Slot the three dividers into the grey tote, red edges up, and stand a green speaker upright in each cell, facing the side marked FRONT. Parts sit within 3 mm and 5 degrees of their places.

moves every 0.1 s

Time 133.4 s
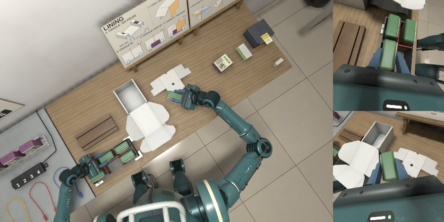C582 R510769310430567524531500595037e600743244 L422792235558573537553501415037e378767142

hold
hold
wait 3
L500498500
hold
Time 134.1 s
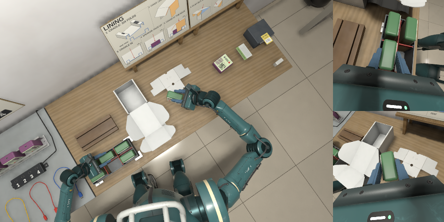C582 R510769310430567524531500595037e600743244 L422793235558573537553501415037e378768142

hold
hold
L500502500
L500504500
L500504500
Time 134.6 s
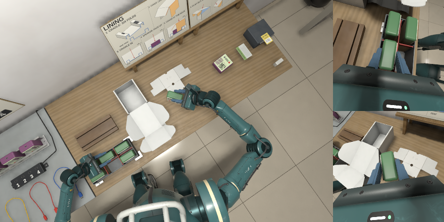C582 R510769310430567524531500595037e600743244 L422793235558573537553501415037e378768142

L500502500499500500510
L500502500499500500506
hold
hold
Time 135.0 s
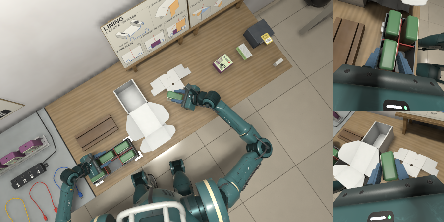C582 R510769310430567524531500595037e600743244 L422794235558573536553500415047e378768142

hold
hold
hold
hold
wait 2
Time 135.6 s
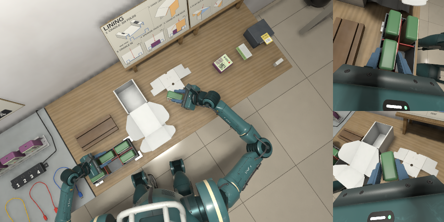C582 R510769310430567524531500595037e600743244 L422794235558573536553500415043e378768142

R499487498500497500500 L500493500
R496473494500494500500 L500484500
R486466484500490500500e494491510 L500476500
R476469472500486500500e491493512 L498472499
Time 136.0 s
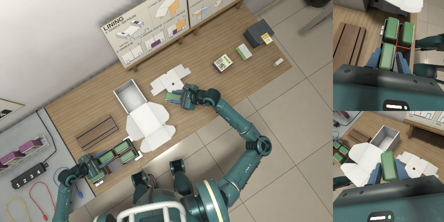C582 R505758306428567515521500598037e599741247 L422787235558573536553500415043e377766143

R469478464500486500500 L488467496e491489502
R465489460500487500500 L477465493e490485497
R463496458500488500500 L470465491e490483493
R462499457500488500500 L467468490e493486493
